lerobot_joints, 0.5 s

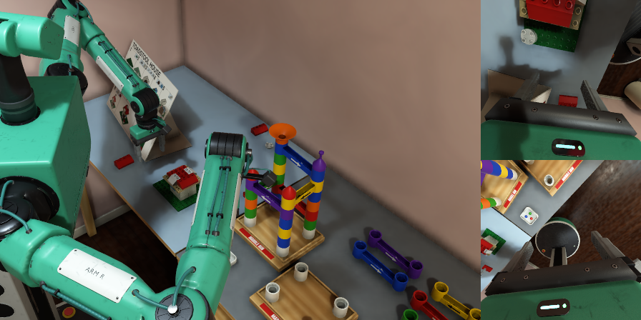R joints 96 39 -82 117 99 -98 79, 484 -129 368, 0 0 -100, 0 -100 0, 110. L joints 59 100 -100 138 61 -60 -10, 260 437 109, 0 0 -100, -82 -58 1, 79. Torso joints 668. Base. Camera 436 -921 1234, 7 75 -65, 100 -8 2
{"right_j1.pos": 95.9, "right_j2.pos": 38.9, "right_j3.pos": -82.4, "right_j4.pos": 116.9, "right_j5.pos": 99.3, "right_j6.pos": -97.9, "right_j7.pos": 79.0, "right_grip.pos": 100, "left_j1.pos": 58.8, "left_j2.pos": 100.4, "left_j3.pos": -99.8, "left_j4.pos": 138.0, "left_j5.pos": 61.2, "left_j6.pos": -59.8, "left_j7.pos": -9.9, "left_grip.pos": 72, "t1.pos": 668.0, "forward.pos": 0.0, "left.pos": 0.0, "turn_left.pos": 0.0}

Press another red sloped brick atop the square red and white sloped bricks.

{"right_j1.pos": 95.8, "right_j2.pos": 38.9, "right_j3.pos": -82.5, "right_j4.pos": 116.8, "right_j5.pos": 99.1, "right_j6.pos": -97.9, "right_j7.pos": 78.9, "right_grip.pos": 100, "left_j1.pos": 52.5, "left_j2.pos": 111.7, "left_j3.pos": -110.5, "left_j4.pos": 135.1, "left_j5.pos": 52.7, "left_j6.pos": -43.2, "left_j7.pos": -16.2, "left_grip.pos": 72, "t1.pos": 668.7, "forward.pos": 0.0, "left.pos": 0.0, "turn_left.pos": 0.0}
